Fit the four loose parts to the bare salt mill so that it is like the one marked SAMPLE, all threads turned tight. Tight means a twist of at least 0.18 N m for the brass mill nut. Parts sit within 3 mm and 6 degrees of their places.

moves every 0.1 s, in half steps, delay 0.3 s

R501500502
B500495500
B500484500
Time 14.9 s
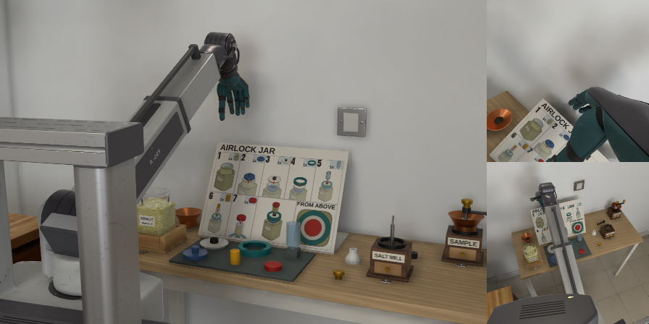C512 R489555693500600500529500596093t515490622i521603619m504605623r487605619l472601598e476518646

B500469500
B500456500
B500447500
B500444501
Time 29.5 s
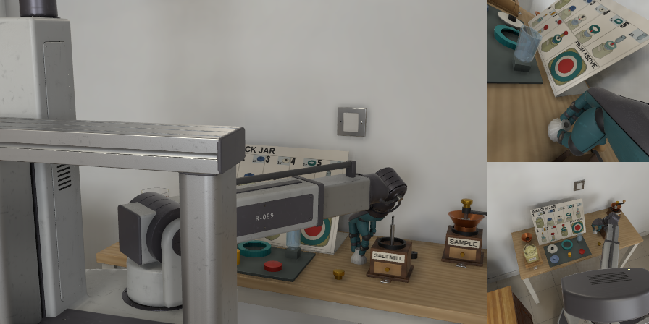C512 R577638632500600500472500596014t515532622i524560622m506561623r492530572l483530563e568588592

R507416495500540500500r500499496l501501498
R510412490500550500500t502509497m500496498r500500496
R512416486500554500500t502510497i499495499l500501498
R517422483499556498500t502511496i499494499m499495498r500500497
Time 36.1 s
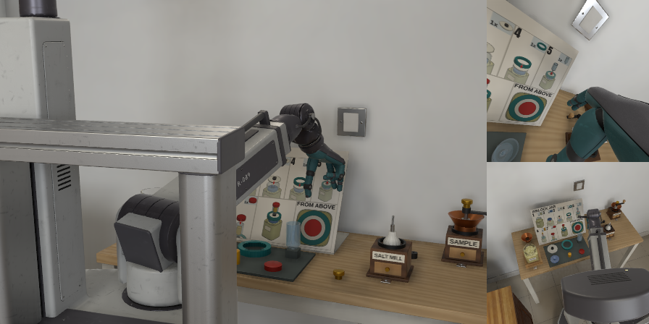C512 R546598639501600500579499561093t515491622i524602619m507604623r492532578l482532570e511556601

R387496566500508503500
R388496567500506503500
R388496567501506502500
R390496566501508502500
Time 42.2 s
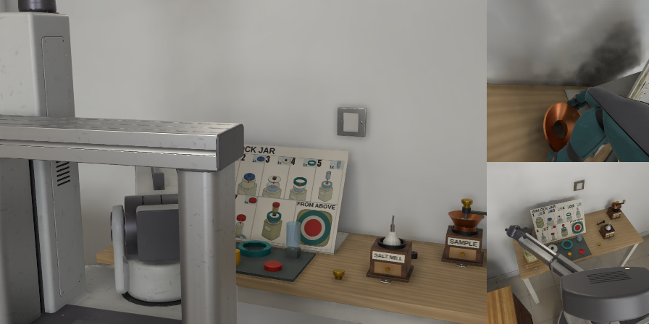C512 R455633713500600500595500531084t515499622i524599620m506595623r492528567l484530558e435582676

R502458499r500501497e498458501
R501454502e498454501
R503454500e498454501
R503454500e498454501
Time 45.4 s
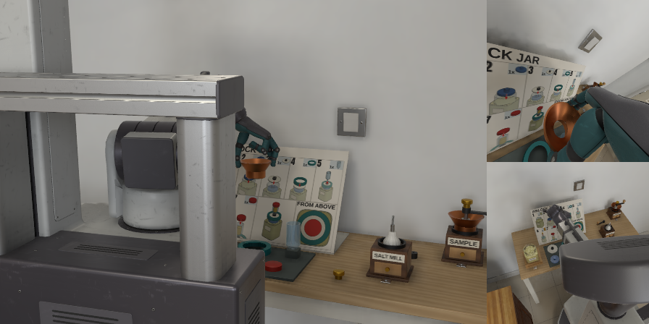C512 R514585657499600500598501522083t515499622i524599620m506595623r492529564l483531557e484538622

R618504435499508498500
R617504436499506498500
R617506436499506498500
R617508436500508497500
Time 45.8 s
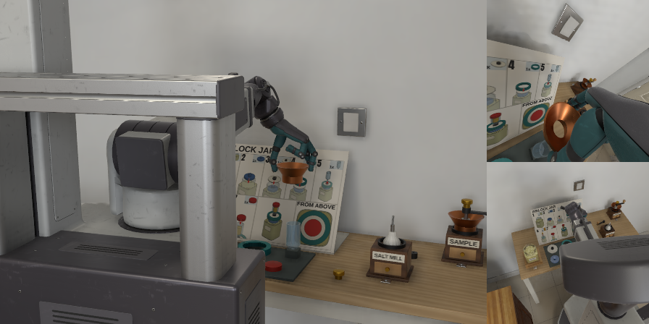C512 R539585642499600500599501516084t515499622i524600620m506595623r492529564l483531557e503538611

R618510438500508497500
R618514438499506498500
R618518438499506498500
R610522441
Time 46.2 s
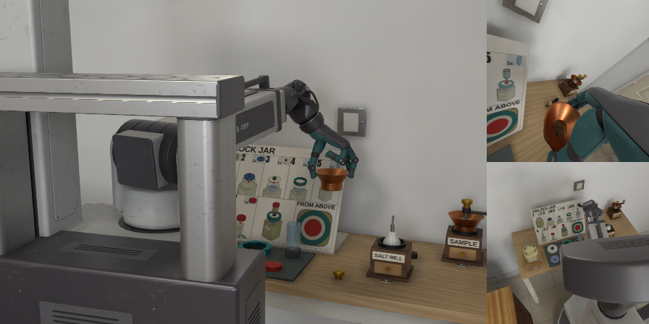C512 R564587628500600500599500512084t516499622i524600620m506595623r492529564l483531557e522540601

R600528448499504498500
R574532462
R548532478
R523522491
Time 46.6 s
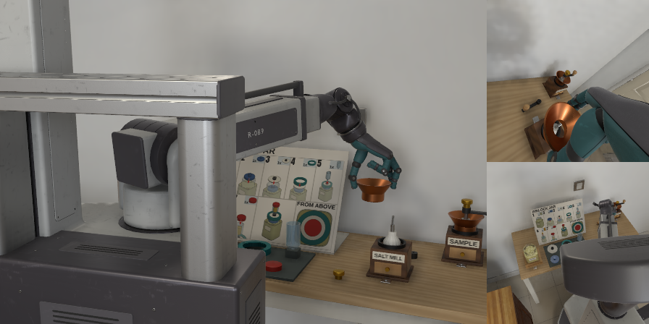C512 R587592615499600500600501508084t516499622i524600620m506595623r492529564l483531557e541544593

hold
R501500502
Rt499512500
hold
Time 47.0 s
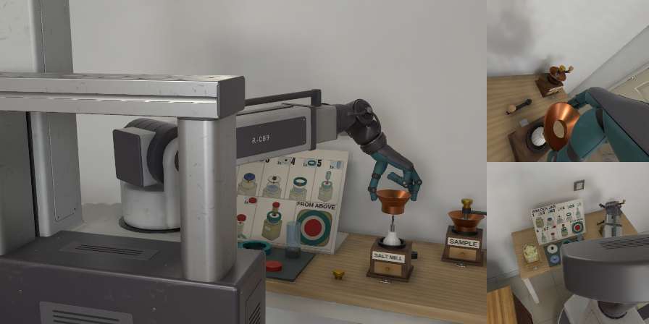C512 R593596612500600500600500508084t516499622i524600620m506595623r492529564l483531557e547547590

hold
R500500503
R498502504
hold
hold
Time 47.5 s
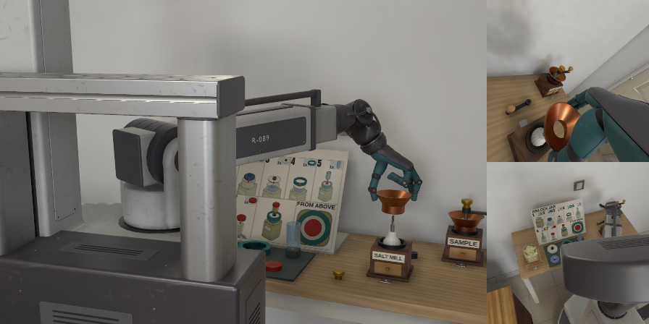C512 R593596612500600500600500508083t515500622i524600620m506596623r492529564l483531557e547547590

R501498502
hold
R502508503
R505522507502500499500
R506534508
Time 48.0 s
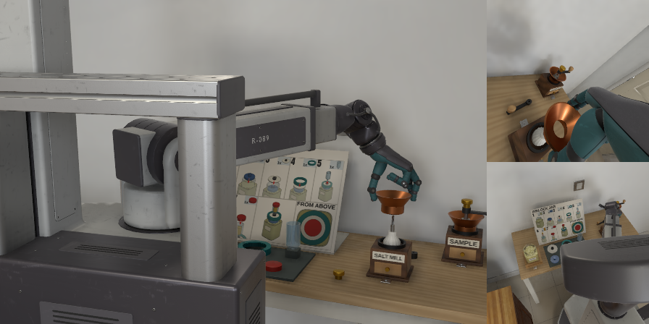C512 R593596612500600499600500508083t515500622i524600620m506596623r492529564l483531557e546547591

R503540505
R501546502
R501548502
R501548502
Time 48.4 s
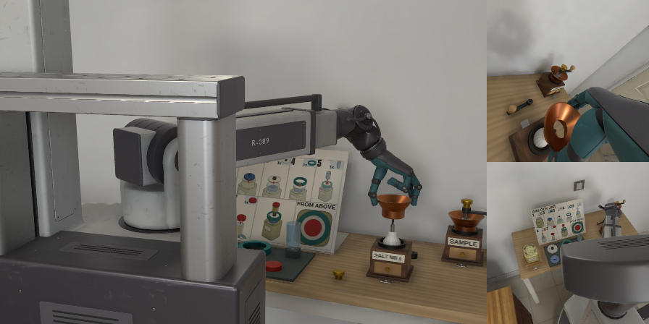C512 R594602613501600500600499508083t515500622i524600620m506596623r492529564l483531557e547553591

R501546502
R500542500
R498534501
R500522503
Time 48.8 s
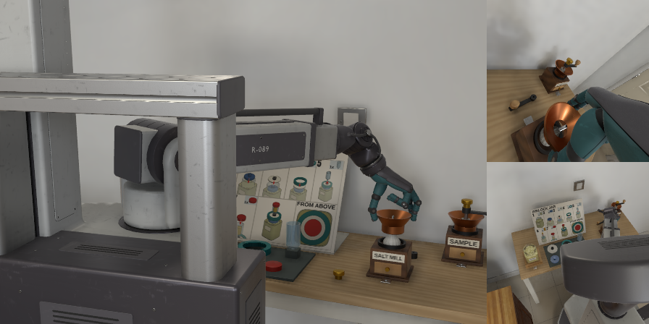C512 R594612613501600500600499508083t515500622i524600620m506596623r492529564l483531557e547562591

hold
R500502500t501511501m500493500
hold
hold
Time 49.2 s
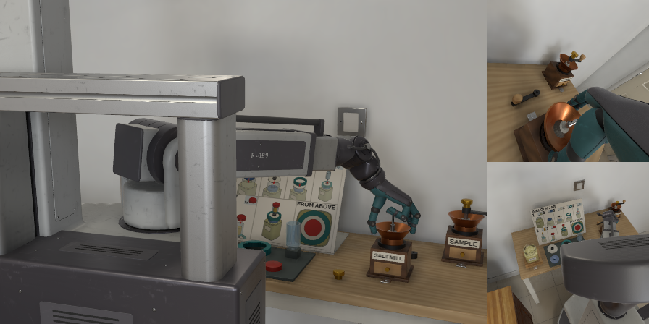C512 R594618613501600500600499508082t514500622i524600620m506595623r492529564l483531557e547566591

Rt500505500i500498500m500497500r500500499
Rt499500500i500501500m500501500r500500501l501500500
Rr499500500l499500500
Rt500499500m500501500r500500499l499500500
Rt500499500i500501500r500500499l500500501
Rt500499500m500501500l501500500
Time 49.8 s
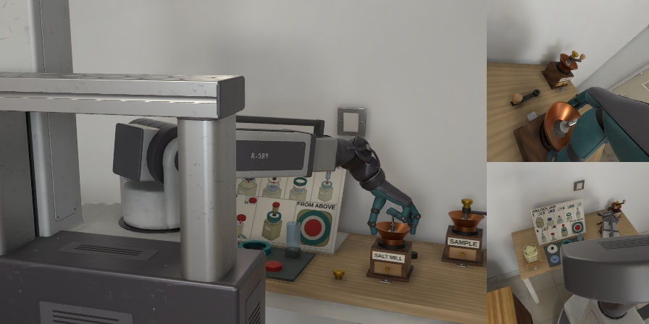C512 R594618613501600500600499508085t515499622i524601620m506597623r492529564l482531557e547566591

Rt500495500i500503499m500505500r500500501l501500501
Rt500490500i500502499m500507500r499501507l500500506
Rt500490500m500506500r499501506l500499507
Rt500495500l500500506
Rt501500500r500500505l500500506
Rt500502500m500501500r500500505
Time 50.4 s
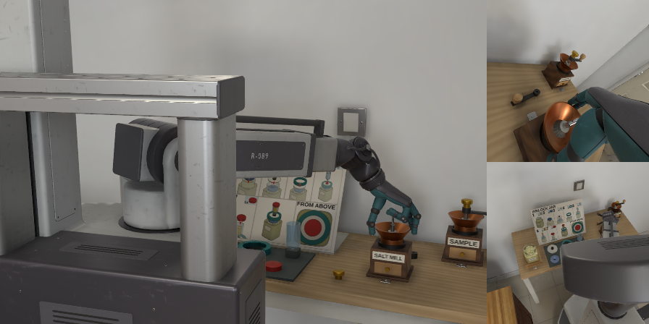C512 R594619613501600500600499508093t515491622i524603619m506603623r492529568l482531560e547566591

Rr500500504l500500504
Rr500501503l500501502
Rl500501502
Rl500501502
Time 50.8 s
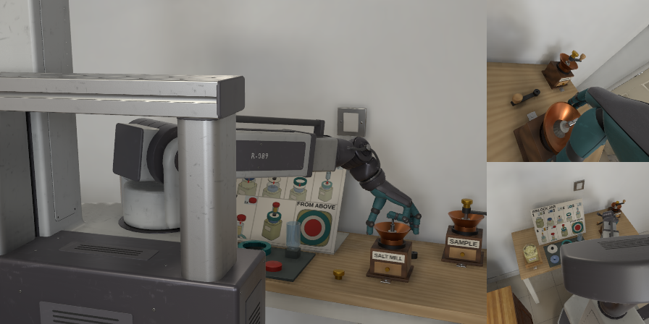C512 R594619613501600500600499508093t515490622i524604619m506605623r492530575l482530567e547566591

R501488502r499501501l500501503
R501466502l500501502
R499456513500502500500t500504500i500497501m500497499
R499460533500504500500t500507500i500494502m500493499
R507480559500510500500t500510500i500491503m500490500
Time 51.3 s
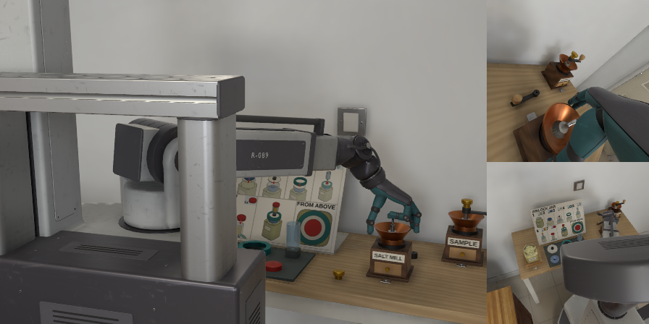C512 R594615613501600500600499508093t515490622i524604619m506605623r491531578l482532570e547563591

R522502583500520500500t500510500i500492502m500490500
R540528587498526501500t500511500i500494502m500489500
R556550578498530501500t500511500i500494501m500489500
R562566556500530500500t500510500i500492501m500489500
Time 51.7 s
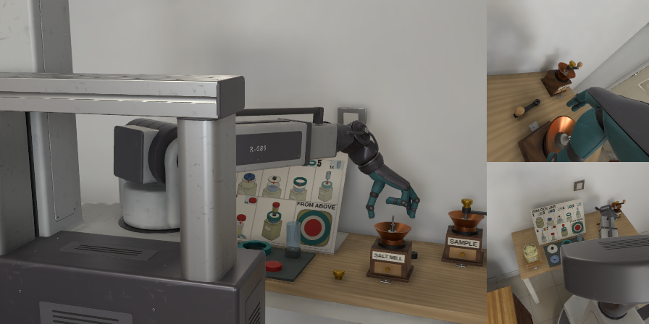C512 R596610624501600501600499499080t515500622i524595622m506595623r491531578l481532570e550559603

R564578538500528500500t500507500i500490501m500489500
R550576521500522500500t500506500i500489500m500489500
R530564511502514499500t500505500i500489500m500490500
R514544502t500505500i500490500m500495500
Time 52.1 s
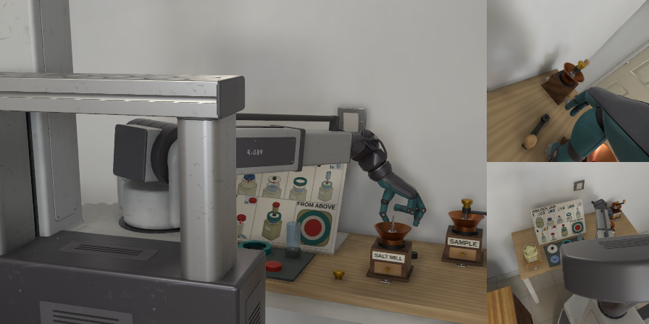C512 R608624637499600500597500478056t515512622i524586623m506581623r491531578l481532570e563571622

R504518499499502498500t500506500i500495500m500497500
Rt500507500i500496500
R498500501500500500500t500499500m500497500r500500499
Rt500499500m500499500
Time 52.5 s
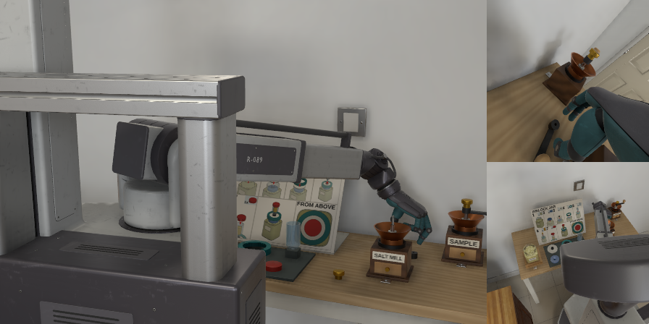C512 R613634638500600500596500471039t515519622i524574623m506572623r491531578l481532570e568579625

R506506501502500506500t500502500i500499500
R514516502505500514500t500505499i500498500m500499500
R520526503506500518500t501509498i500496499m500497499r500499497l501500498
R517532503504500517500t500501500i500499500m500501500r501500500l501500501
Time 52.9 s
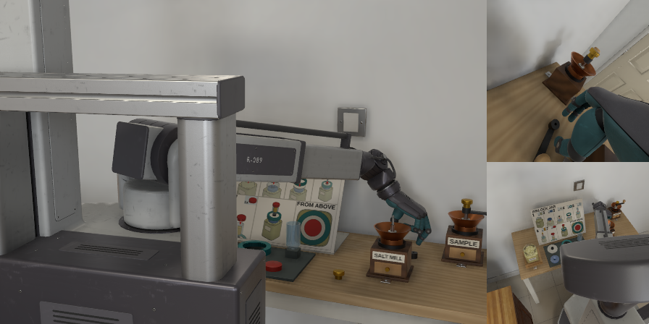C512 R613634638498600500596502471036t515520622i524571623m506570623r491532578l481532570e569579625

R508534501504500512500i500501500
R501532502r500500501
R500524500t500499500
Ri500501500l500501500
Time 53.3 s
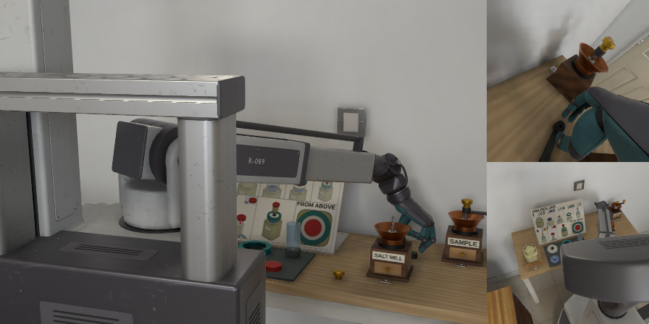C512 R616641639487599504595514471030t515525622i524570623m506570623r492531578l482532570e577583625

hold
Rt500502500i500499500m500500501
Rt500505500i500496500m500496500
hold
Rt500504500i500496500m500495500
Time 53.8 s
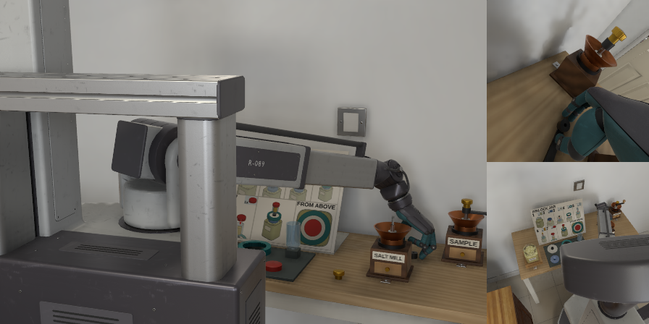C512 R616643639487599504595514471031t515524622i524571623m506570622r491531579l482532570e577585624

Rt500504500i500496500m500496500
Rt500504500i500496500m500496500
Rt500505500i500496500m500496500
Rt500506500m500496500
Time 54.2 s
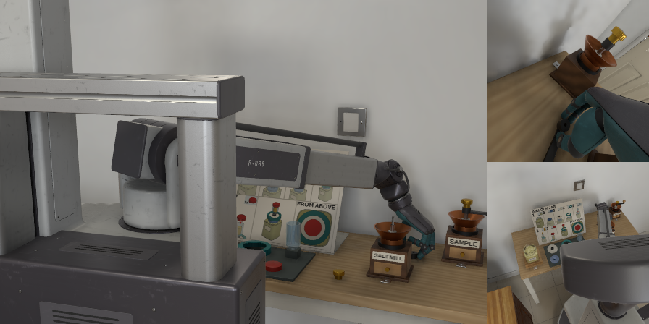C512 R616643639486599504595514471023t515528622i524566623m506565623r491531579l482532570e577585624

Ri500501500m500501500
Rt500507499i500501500
Rt500508499
hold
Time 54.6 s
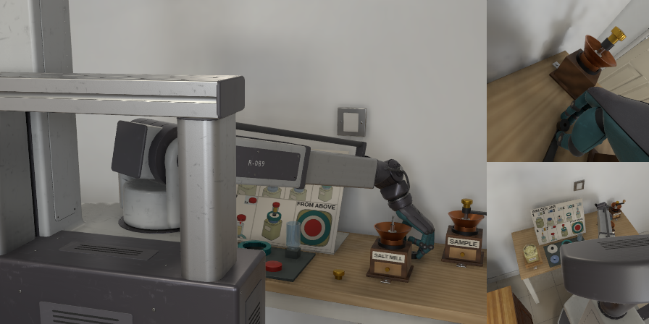C512 R616643639486599504595515471020t515529623i524564623m506564623r491531579l482532570e577585624

Rt500507499
R501506502t501507497i499495499m500496498r500500498
Rt501513495i499491498m500492497r500499496l501499497
Rt502519492i498489497m500490496l502499496
Rr500499496
Rm499492497r500499496l502500496
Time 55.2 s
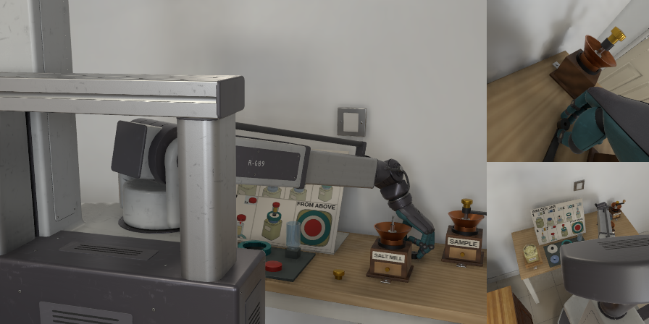C512 R616643639486599504595515471016t515533622i524564623m506564622r491531577l482532569e577585624

Rr500499496l501499496
Rr500499496l501499496
Rr500499496l501499496
R500500500r500499496l501500496
R501480502499498498500r500499496
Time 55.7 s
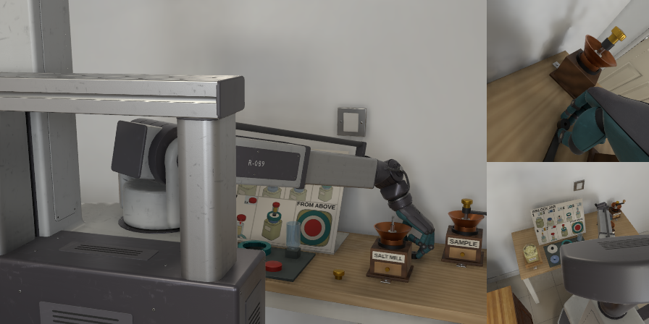C512 R616643639486599504595515471014t515534622i524564623m506562622r492530573l483531563e577585624

R501454502499492498500m500494498r500499496l500500498
R506432501500474500500t502515495i499491498m501495498r500500496l500500498
R509426499500456500500t502512496i499492499m501496499r500500496
R511434502500444500500t502514495i499491498m500495498l500501499
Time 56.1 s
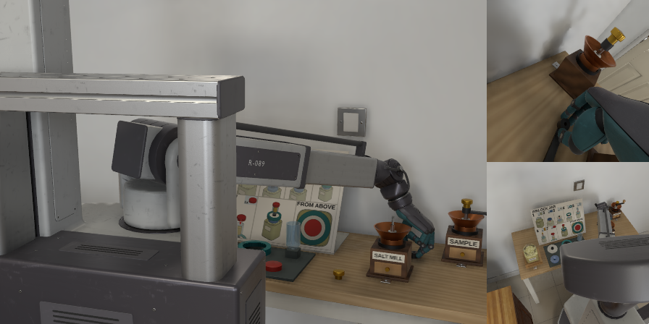C512 R616640639487599504595514473014t515534622i524564623m505562622r492529568l484530559e577581624

R512450503500438500500t502515494i498490498m500494498r500500497
R512460503501438502500t502517493i498489497m500493497
R512468503501438502500m500493497
R511474505502438499500
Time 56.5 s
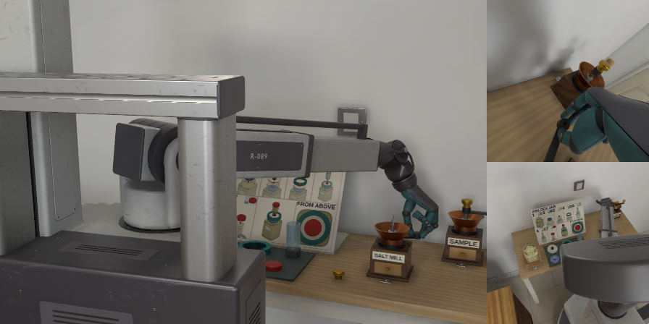C512 R617626639486599499599514506014t515534622i524564623m506562622r492528565l483531556e579569617

R510482503502438499500
R506488501501438502500
R504492499501438502500
R502498499501436502500
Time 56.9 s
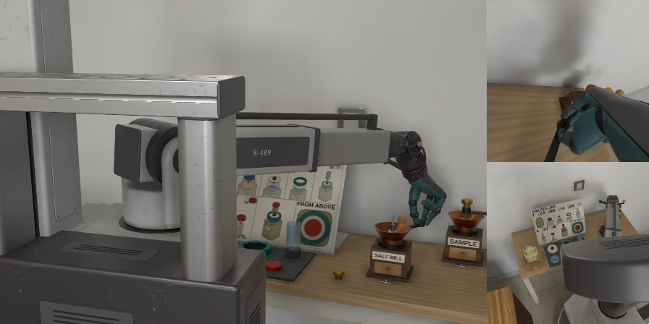C512 R620619639489599493586514550014t515534622i524564623m506562622r492528564l483531556e585564610

R499504496501438502500
R495506493501438502500
R494508492501438502500
R494510492501438502500
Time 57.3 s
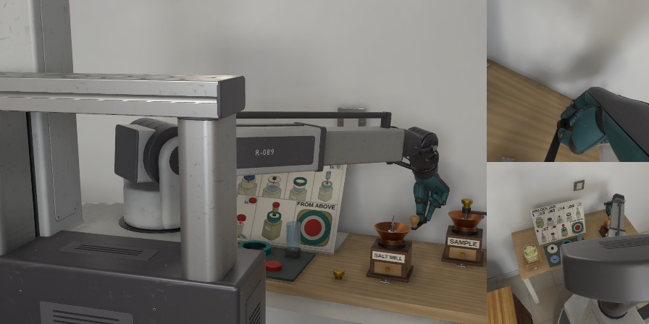C512 R621618639493599488554514583014t515534622i524563623m506562622r492528564l483531556e593563605

R493510490498436501500
R492508489498436501500
R491506487500438503500
R488502487500438503500
